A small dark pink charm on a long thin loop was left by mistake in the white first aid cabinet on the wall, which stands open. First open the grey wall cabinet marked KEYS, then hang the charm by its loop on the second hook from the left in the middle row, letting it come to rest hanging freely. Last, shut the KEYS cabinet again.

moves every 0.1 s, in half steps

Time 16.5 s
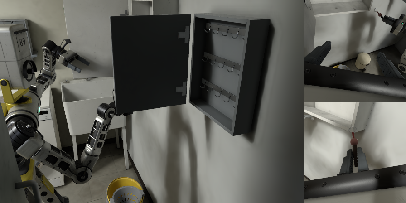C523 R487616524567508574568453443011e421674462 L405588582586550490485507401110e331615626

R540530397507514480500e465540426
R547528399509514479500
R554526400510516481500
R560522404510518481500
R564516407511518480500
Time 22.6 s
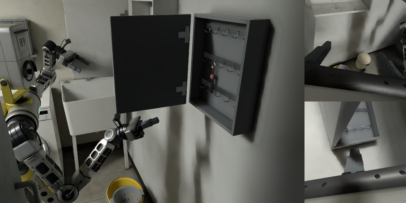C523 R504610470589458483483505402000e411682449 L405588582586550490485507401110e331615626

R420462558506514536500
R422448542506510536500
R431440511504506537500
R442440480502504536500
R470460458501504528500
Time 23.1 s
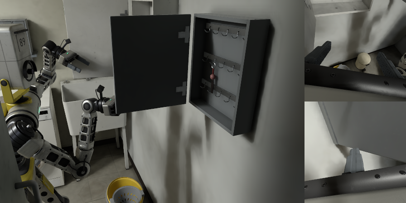C523 R484597477596490474474501404000e418671475 L405588582586550490485507401110e331615626

R503486445502506514500
R530500430503514512500e529482482
R542502418505520513500e537474479
R549500419506520515500e538466482
R557500423507518517500e538462482
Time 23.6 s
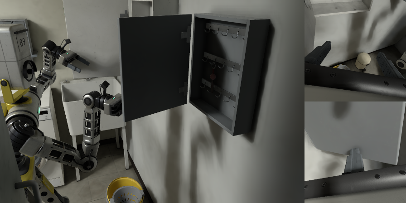C523 R491595458592505462462500408000e427663473 L405588582586550490485507401110e331615626

R565500426507514517500e540458482
R572500434509510516500e539456480
R578500442509506516500
R584500451509502516500
R587500460509498516500
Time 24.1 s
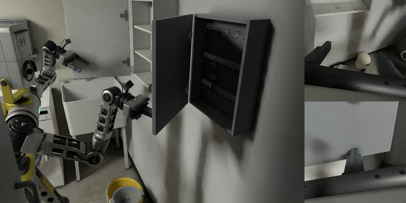C523 R511595441586523455454500411000e438650468 L405588582586550490485507401110e331615626

R591500469509494516500
R595500479508490519500
R597500489508486519500
R595500496509482516500e521414483
R590500504506478515500e513406495
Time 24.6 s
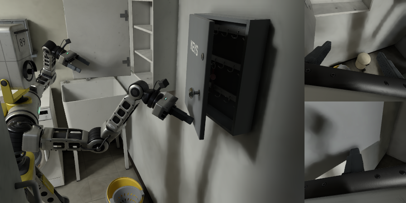C523 R537595435585541467463500407000e446629463 L405588582586550490485507401110e331615626

R578498511503478514500e508406493 Le500502500
R564498519502480510500e504412483
R543498515502486506500e500436483
R522498511501492502500
R509498505
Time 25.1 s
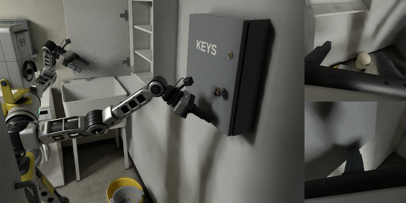C523 R552595438585550480477500403000e446609459 L405588582586550490485507401110e331615626

hold
hold
R487494501500500500540
R467488498500500500540
R438484495500500500540
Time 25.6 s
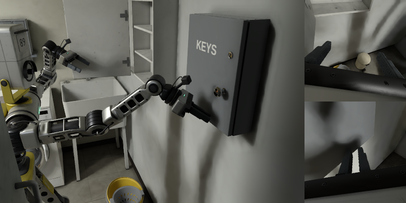C523 R548594438585550481478500402030e446611461 L405588582586550490485507401110e331615626

R417478493499500498530
R428482493
R453488495
R478496498
R494500500501500502500
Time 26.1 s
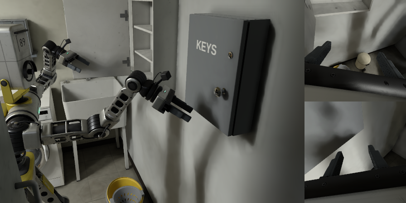C523 R533590437585549481478500402060e445618468 L405588582586550490485507401110e331615626

R500500500
hold
hold
hold
hold
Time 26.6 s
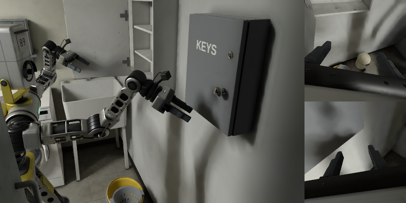C523 R533590437585549481478500402060e445618468 L405588582586550490485507401110e331615626

hold
hold
hold
hold
hold
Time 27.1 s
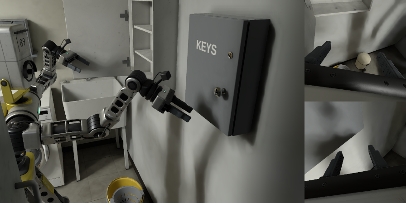C523 R533590437585549481478500402060e445618468 L405588582586550490485507401110e331615626

done
